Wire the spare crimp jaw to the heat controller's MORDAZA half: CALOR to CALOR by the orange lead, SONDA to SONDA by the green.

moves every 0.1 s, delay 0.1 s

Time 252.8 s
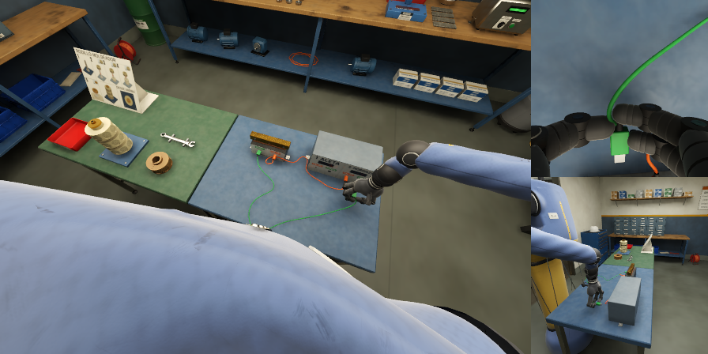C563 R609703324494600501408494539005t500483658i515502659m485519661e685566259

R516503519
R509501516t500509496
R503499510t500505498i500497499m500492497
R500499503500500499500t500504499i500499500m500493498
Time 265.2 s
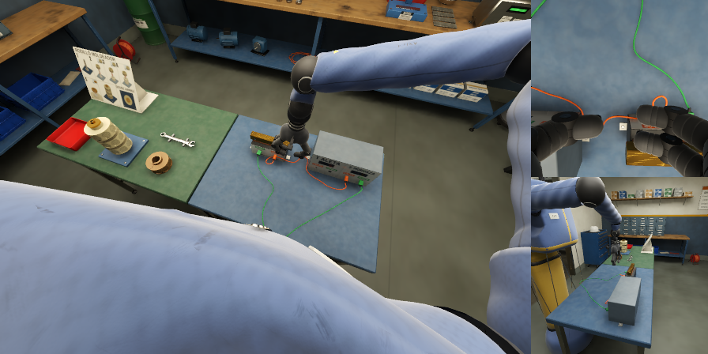C563 R526663362499600500406499534033t500472659i515527660m485526660e623539332

R452506526501498500500e451504521
R455514524500498500500e454516518
R457520523e456519516
R461529521501499500500
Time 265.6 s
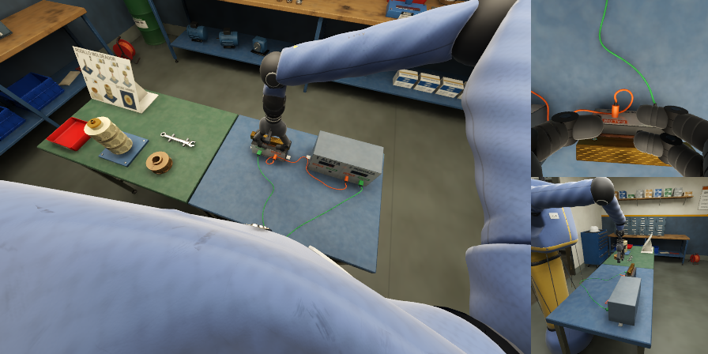C563 R507667373500600499405500532033t500472659i515527660m485526660e601538342

R465534518501499500500
R473538513501499500500e472540506
R481536509
R487533505
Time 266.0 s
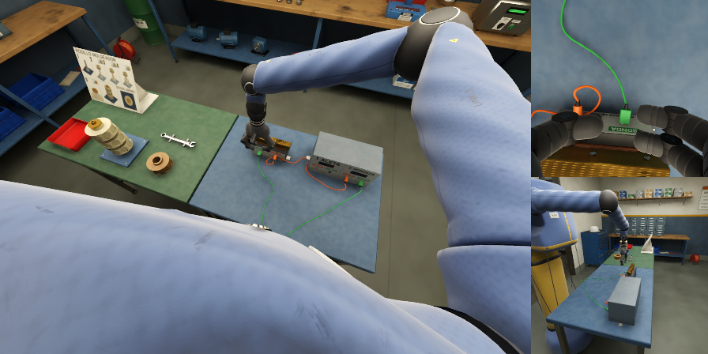C563 R492681381500600499405501530033t500472659i515527660m485526660e584551346

R491527504
R494521502
R496515501
R497507500
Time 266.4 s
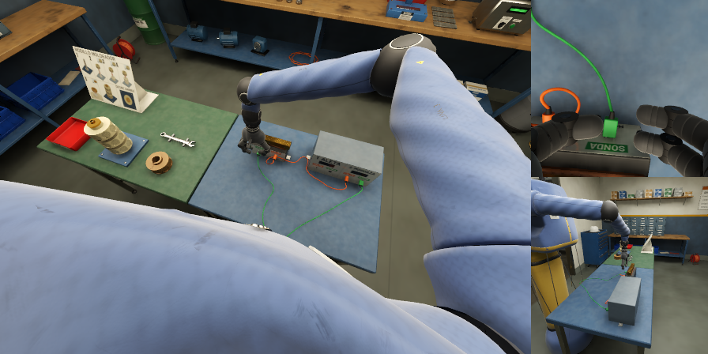C563 R488693383500600499405501530033t500472659i515527660m485526660e578561347

R499502500
hold
R500499499
hold
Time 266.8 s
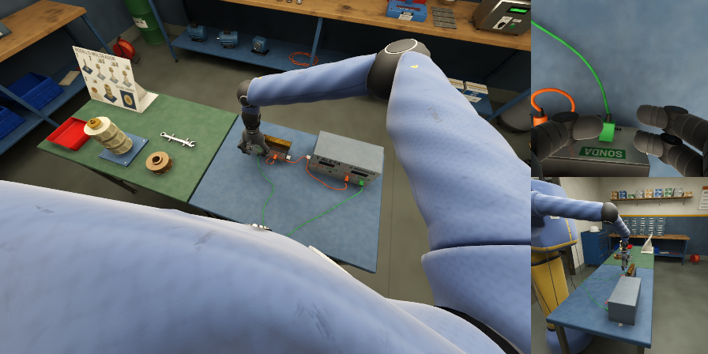C563 R487695384500600500405500530033t500472659i515527660m485526660e577562347

hold
R500499499
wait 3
R499504498
R499509498
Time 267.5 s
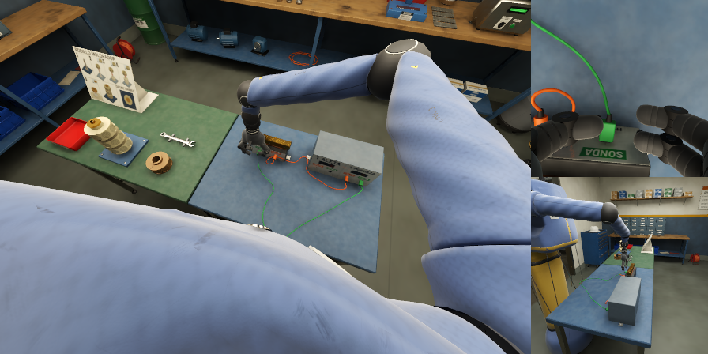C563 R487695384500600500405500530033t500472659i515527660m485526660e577562347

R499512499
R499512499
R499511499
R499510499
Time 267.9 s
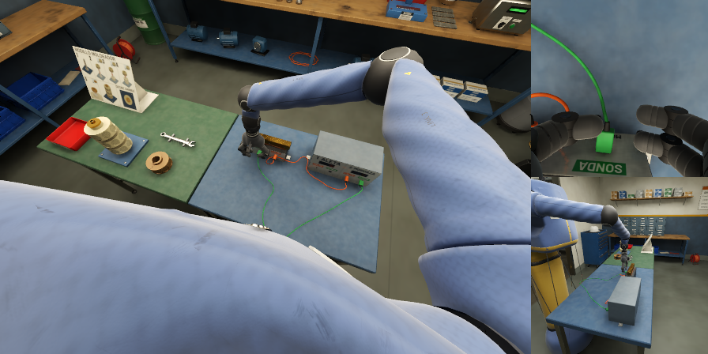C563 R487701383500600500405500530033t500472659i515527660m485526660e576566346

R499508499e496504500
R499506499
R500502501
R502500502
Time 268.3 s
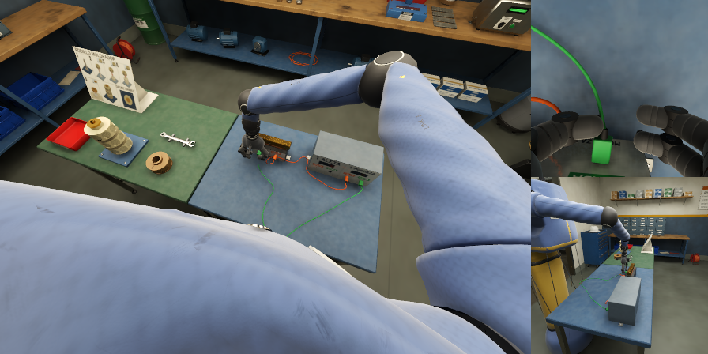C563 R486705383500600500405500530033t500472658i515527660m485526660e575568346

R502499503
R501499503
R501499503
R501499503
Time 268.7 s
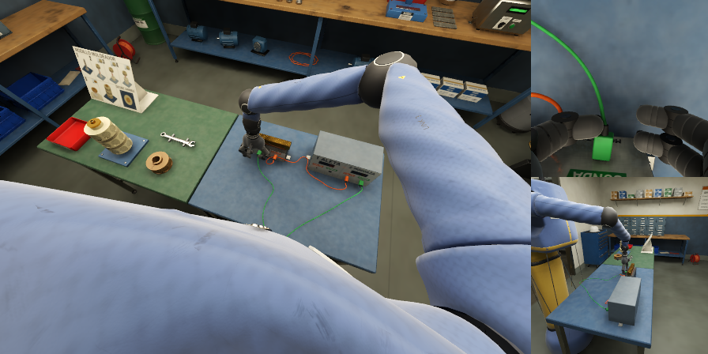C563 R487705385500600500405500530033t500472658i515527660m485526660e575568346

R501499503t500501500
R501499503
hold
hold
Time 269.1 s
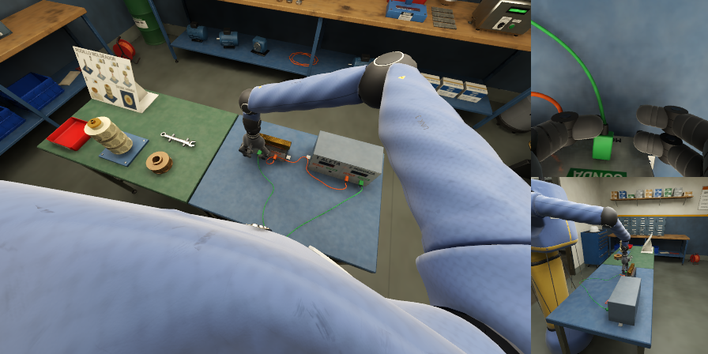C563 R487705385500600500405500531033t500471659i515527660m485526660e575568347

R502499503
R502499504
R502499505
R502499505t500502500
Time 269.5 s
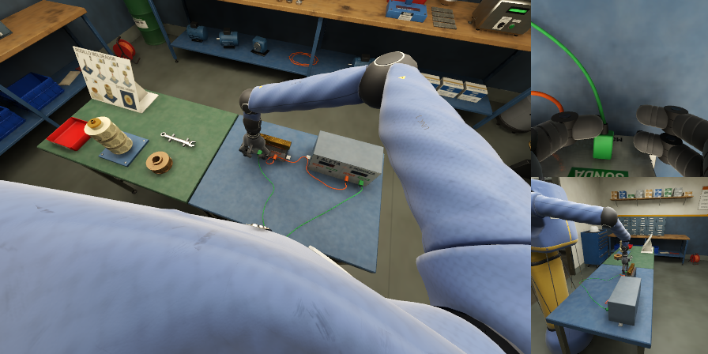C563 R488705385500600500405500531033t500471659i515527660m485526660e575568347

hold
R502499505
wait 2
R500497500
R498493495
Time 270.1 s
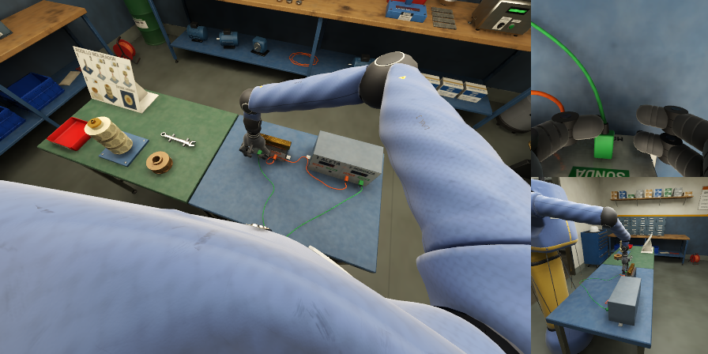C563 R488705386500600500405500531032t500472659i515527660m485526660e575568347

R496484491
R495472489t500501500
R495461488t500499500e506477502
R495456485e506472502
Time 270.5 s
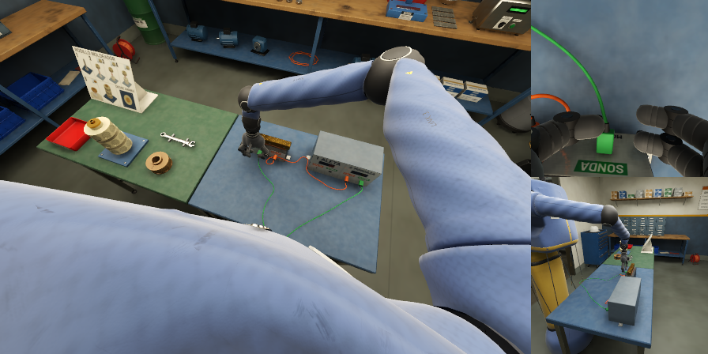C563 R487698382500600500405500531031t500473659i515527660m485526660e577565346

R492453480e505471502
R491453475
R490454474
R490456474
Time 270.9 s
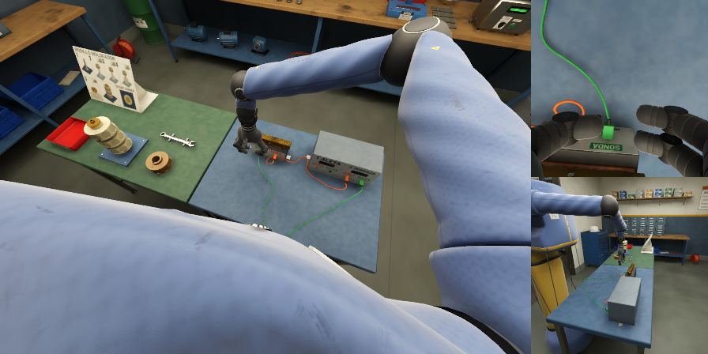C563 R484679374500600501405500530032t500472659i515527660m485526660e580552347

R490461476e497471500
R491466478e492458500
R492472483e494463499
R495480485
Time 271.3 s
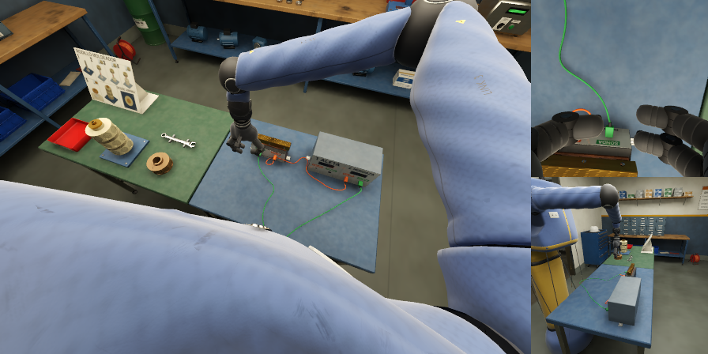C563 R480664365500600501405500530032t500472659i515527660m485526660e579539347

R497485493
R499495497
hold
hold
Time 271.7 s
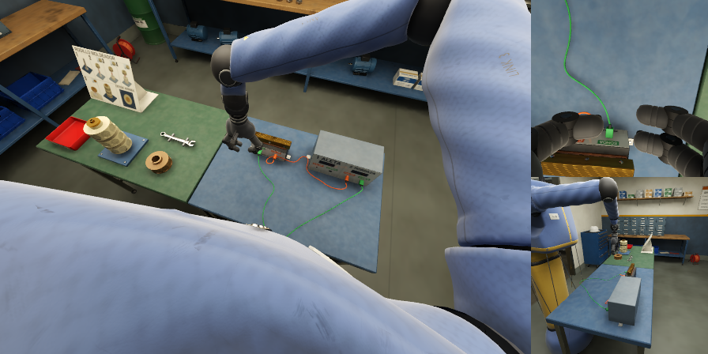C563 R479656361500600500405500530032t500472659i515527660m485526660e579532347

hold
hold
hold
hold
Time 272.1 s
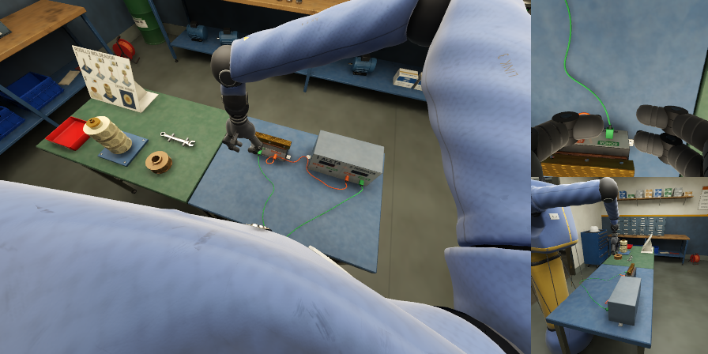C563 R479656361500600500405500530032t500472659i515527660m485526660e579532347

hold
hold
hold
hold
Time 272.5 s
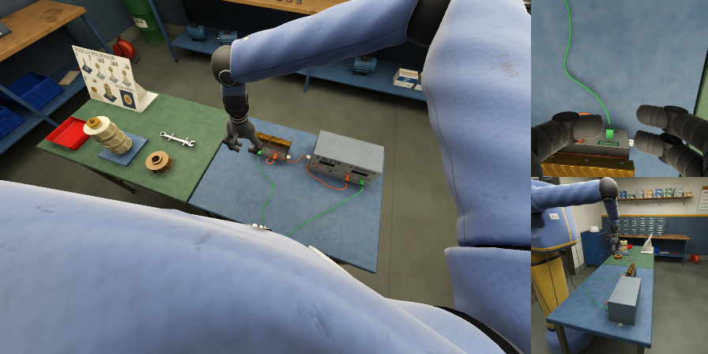C563 R479656361500600500405500530032t500472659i515527660m485526660e579532347

done
